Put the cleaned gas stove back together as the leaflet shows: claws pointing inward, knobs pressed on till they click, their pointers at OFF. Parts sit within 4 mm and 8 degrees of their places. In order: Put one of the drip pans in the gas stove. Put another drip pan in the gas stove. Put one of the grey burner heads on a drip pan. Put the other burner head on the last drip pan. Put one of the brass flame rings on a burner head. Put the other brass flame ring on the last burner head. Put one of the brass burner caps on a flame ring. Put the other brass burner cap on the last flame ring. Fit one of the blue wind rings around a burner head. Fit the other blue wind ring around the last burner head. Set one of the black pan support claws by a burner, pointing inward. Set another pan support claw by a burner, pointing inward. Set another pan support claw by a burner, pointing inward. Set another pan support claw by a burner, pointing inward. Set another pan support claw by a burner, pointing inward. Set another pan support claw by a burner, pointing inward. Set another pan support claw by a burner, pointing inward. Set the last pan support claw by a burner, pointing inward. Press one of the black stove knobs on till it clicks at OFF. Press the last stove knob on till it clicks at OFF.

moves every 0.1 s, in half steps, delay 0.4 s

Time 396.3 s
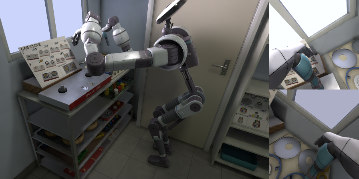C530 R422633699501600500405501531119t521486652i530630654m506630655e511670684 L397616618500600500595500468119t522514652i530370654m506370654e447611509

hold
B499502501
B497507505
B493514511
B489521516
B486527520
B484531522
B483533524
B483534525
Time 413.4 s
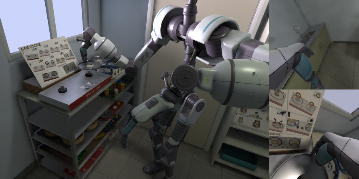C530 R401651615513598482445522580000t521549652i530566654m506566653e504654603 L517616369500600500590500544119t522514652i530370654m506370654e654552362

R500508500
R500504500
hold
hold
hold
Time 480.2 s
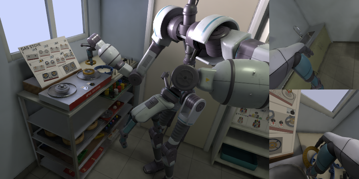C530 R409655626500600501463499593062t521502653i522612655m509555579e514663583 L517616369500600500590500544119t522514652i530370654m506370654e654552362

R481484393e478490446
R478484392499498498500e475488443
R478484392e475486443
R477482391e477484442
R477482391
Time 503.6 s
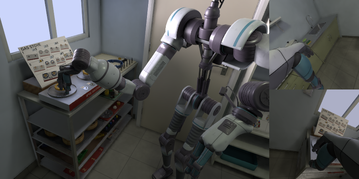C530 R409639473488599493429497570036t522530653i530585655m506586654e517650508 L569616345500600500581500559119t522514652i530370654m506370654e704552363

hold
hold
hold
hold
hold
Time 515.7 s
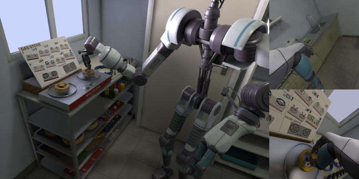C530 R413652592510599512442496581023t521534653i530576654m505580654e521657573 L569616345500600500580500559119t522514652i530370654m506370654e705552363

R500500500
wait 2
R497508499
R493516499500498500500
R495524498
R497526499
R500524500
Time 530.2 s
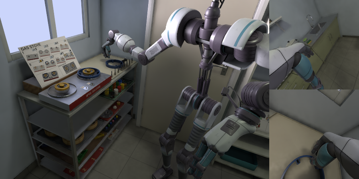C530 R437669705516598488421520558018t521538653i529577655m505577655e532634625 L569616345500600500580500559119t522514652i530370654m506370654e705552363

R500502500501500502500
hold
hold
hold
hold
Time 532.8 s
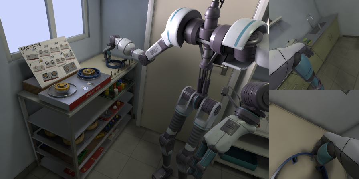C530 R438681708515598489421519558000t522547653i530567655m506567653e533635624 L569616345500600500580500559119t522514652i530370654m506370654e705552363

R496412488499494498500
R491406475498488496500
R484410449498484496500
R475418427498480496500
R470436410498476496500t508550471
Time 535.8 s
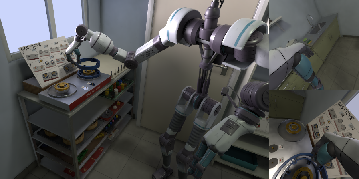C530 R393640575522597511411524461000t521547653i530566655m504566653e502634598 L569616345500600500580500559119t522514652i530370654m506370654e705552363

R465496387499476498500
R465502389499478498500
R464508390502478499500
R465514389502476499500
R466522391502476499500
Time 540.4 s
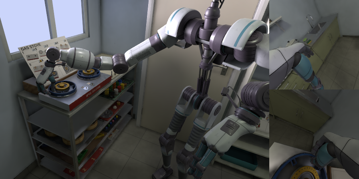C530 R370664505511598518439521424015t521540653i530575655m507575655e480626556 L569616345500600500580500559119t522514652i530370654m506370654e705552363

R507462510498502501500
R521452530498508501500
R540450553496512502500
R554460575495514503500
R563474589495516503500
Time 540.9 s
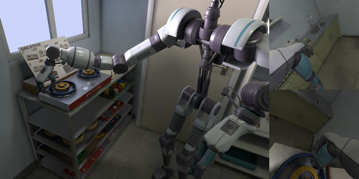C530 R371661506511598518439521424019t521538653i530578655m506577655e480626556 L569616345500600500580500559119t522514652i530370654m506370654e705552363

R567488591496516502500
R567496591496518502500
R567502591496518500500e569540565
R568504593496516500500e572540559
R568506593496516502500e576536557
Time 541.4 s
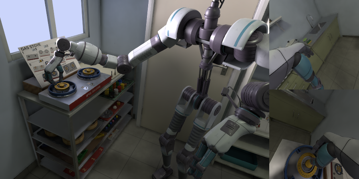C530 R381650520509599514431516430019t521539653i530578655m506578655e489633570 L569616345500600500580500559119t522514652i530370654m506370654e705552363

R568508593496518502500e578532553
R567506591496518502500e580530548
R568508593496516502500e580528543
R568508593499516503500e582528538
R568508593499518503500
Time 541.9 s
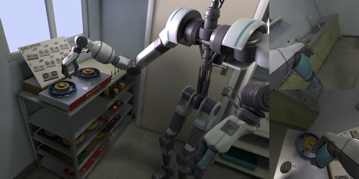C530 R399650544508599508420511441019t521539653i530578655m506578655e508644588 L569616345500600500580500559119t522514652i530370654m506370654e705552363

R567508591497518504500
R568508593497516504500
R568506593499516503500
R567506591499516503500e579516512
R567508591497518504500
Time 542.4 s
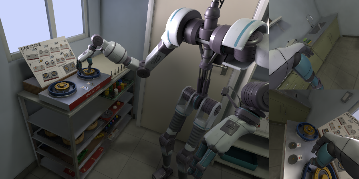C530 R417651568504600504411506454019t521539653i530578655m506578655e530652599 L569616345500600500580500559119t522514652i530370654m506370654e705552363

R567510591497518504500
R569512590499516503500
R567512591499516503500
R566520589500518504500e573512493
R564530586500518504500e573512484
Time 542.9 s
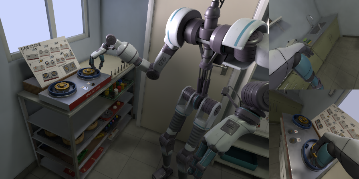C530 R434653592500600501405500468019t521539653i530578655m506578655e553657603 L569616345500600500580500559119t522514652i530370654m506370654e705552363

R555542573499514503500e567512480
R542546557499512503500
R525546534501508502500
R510536515
R503522505
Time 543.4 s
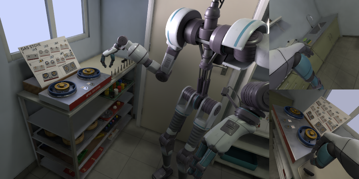C530 R452657616496600500401496483019t521539653i530578655m506578655e573660602 L569617345500600500580500559119t522514652i530370654m506370654e705552363

R501512502
R500504500
hold
hold
hold
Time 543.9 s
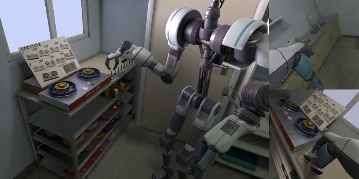C530 R458667625494600499401494489019t521539653i530578655m506578655e582662598 L569616345500600500580500559119t522514652i530370654m506370654e705552363

hold
R499516498498502501500
R496530497
R496536497
R499532498501500502500t500501500i500498500m500498500
R502528499t500504500i500494500m500494500
R500522500t500504500
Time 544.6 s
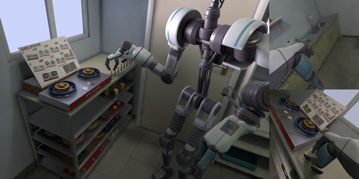C530 R458669625494600499401494489019t521539653i530578655m506578655e583662598 L569616345500600500580500559119t522514652i530370654m506370654e705552363

Rt500504500i500494499m500494499
R500504500t500504500i500494499m500494499
Rt500504500i500495500m500495500
Rt500504500m500495500
Rt500503499i500499499m500500499
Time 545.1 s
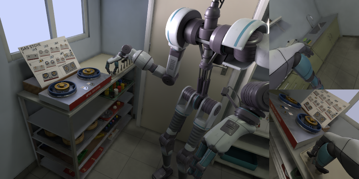C530 R458677624493600499401493490011t521541653i530573655m506573655e585663594 L569616345500600500580500559119t522514652i530370654m506370654e705552363

Rt501511496i499494497m500498498
Rt502519493i499489495m500495497
Rt502519493i499488495m500494497
Rt502519493i500487495m500493497
hold
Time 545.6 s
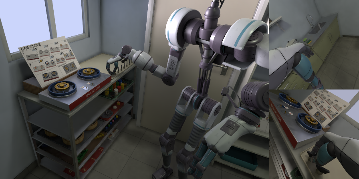C530 R458677624493600499401493490004t521544654i530569655m506568655e585663594 L569616345500600500580500559119t522514652i530370654m506370654e705552363

R500498500
R500490500
R500478500
R500466500e489498508
R499456498e483496511
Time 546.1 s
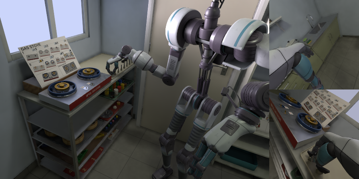C530 R458677624493600499401493490001t521547652i530568654m506568654e585663594 L569616345500600500580500559119t522514652i530370654m506370654e705552363

R495444491500506500500e478496510
R488438482500512500500e471500504
R476436459500520500500e455508488
R461438437499530498500e438514470
R452446419500534500500e428516455
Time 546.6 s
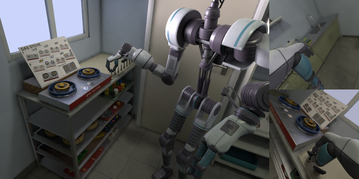C530 R458671624493600499401493490001t521546652i530568654m506568654e583663596 L569616345500600500580500559119t522514652i530370654m506370654e705552363

R448458412500536500500
R447470410500536500500
R445472409500534500500
R446478409500534500500
R445482407500536500500
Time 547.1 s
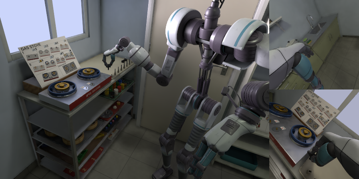C530 R450655612493600500401493511001t521546652i530568654m506568654e570665591 L569616345500600500580500560119t522514652i530370654m506370654e705552363

R444484408502536499500
R444484408502534499500
R445484407500534500500
R445484407500534500500
R444482408501536502500
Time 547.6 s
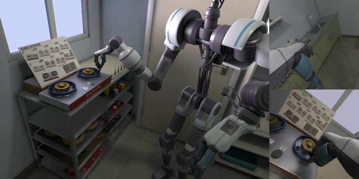C530 R436648588494600502410493543001t521546652i530568654m506568654e550668574 L569616345500600500580500559119t522514652i530370654m506370654e705552363

R444484408503536501500
R444486408502534499500
R444490408500534500500
R445496409500534500500e441460420
R448506412500532500500e449460425
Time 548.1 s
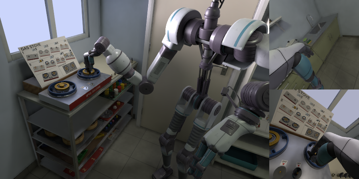C530 R421644563495600505428493569001t521546652i530568654m506568654e530664552 L569616345500600500580500559119t522514652i530370654m506370654e705552363

R456520426500528500500e463466436
R467532443500522500500e480476450
R479532466498512501500
R491526487499506503500m501492496
R499516498
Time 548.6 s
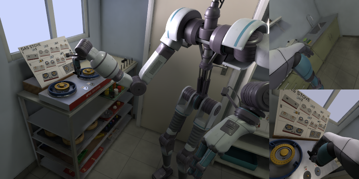C530 R406642539497600507454493588001t521546652i530568654m506568654e513655530 L569616345500600500580500559119t522514652i530370654m506370654e705552363

R500508500500500500500
hold
hold
hold
hold
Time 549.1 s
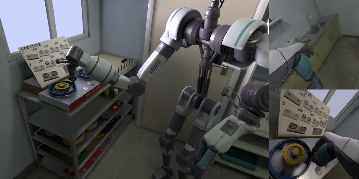C530 R401649531498600507464493593001t521546652i530568654m506568654e511652523 L569616345500600500580500559119t522514652i530370654m506370654e705552363

hold
R502510499500494500500
R503520501500490500500
R501524502500492500500
R501518502
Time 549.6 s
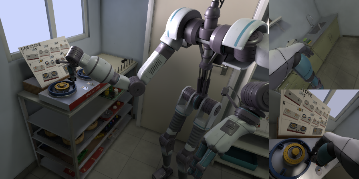C530 R401650531498600507464493593001t521546652i530568654m506568654e511652523 L569616345500600500580500559119t522514652i530370654m506370654e705552363

R500514500
R500512500
hold
hold
hold
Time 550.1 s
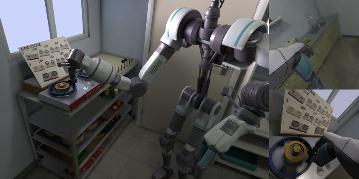C530 R402654531497600507459493591001t521546652i530568654m506568654e514654524 L569616345500600500580500559119t522514652i530370654m506370654e705552363

R499508498t502518494
R499518498t501514496i499491497m500494498
R499520498t500505499i500497499m500498499
R497516499t500500499i500501500m500501500
Rt500500499
Rt500500499i500501500m500501500
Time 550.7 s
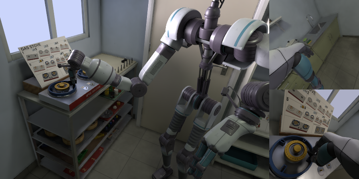C530 R401656531497600507459493591001t521546653i530568654m506568654e515654524 L569616345500600500580500559119t522514652i530370654m506370654e705552363

Rt500499500m500501500
Rt500497500i500503500m500503500
Rt501495501i500506500m500507500
hold
hold
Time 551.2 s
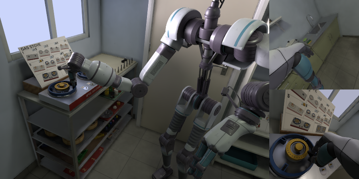C530 R401659531497600507459493591005t521544652i530570654m506569654e516655524 L569616345500600500580500559119t522514652i530370654m506370654e705552363

R500494500t500499500
R500484500i500501500
R500474500
R502466504t500499500i500501500m500501500
R509460513502496499500i500501500
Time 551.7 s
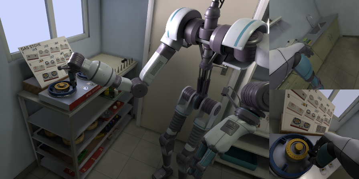C530 R401659531497600507459493591016t522540653i530576654m506576654e516655524 L569616345500600500580500559119t522514652i530370654m506370654e705552363

R517460527500492500500
R531472554500484500500e518522551
R544484578500476500500
R555498593500470500500
R556506595500468500500
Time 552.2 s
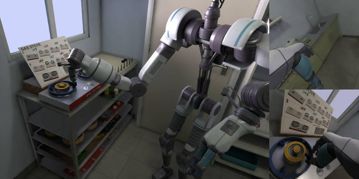C530 R402652532497600507458492591018t522539653i530577654m506577654e514654525 L569616345500600500580500559119t522514652i530370654m506370654e705552363

R556512595500468500500
R555512593499468498500e568528588
R555512593499470498500e570522587
R555512593500470500500e572518584
R555514593500468500500e575514580
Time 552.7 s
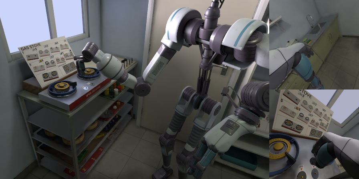C530 R413649551495600506439492579018t522539653i530577654m506577654e525662542 L569616345500600500580500559119t522514652i530370654m506370654e705552363

R555514593500468500500e575508580
R555512593499470498500e574502578
R555514593499470498500e576498577
R555514593498470501500
R555514593498468501500
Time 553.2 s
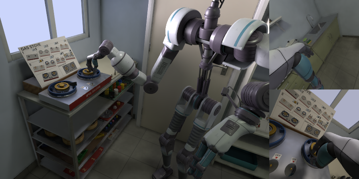C530 R428652576494600505419493558018t522539653i530577654m506577654e544668565 L569616345500600500580500559119t522514652i530370654m506370654e705552363

R555514593500468500500
R555514593499470498500
R555514593499470498500
R552514592500468500500
R552518592500468500500e560470556
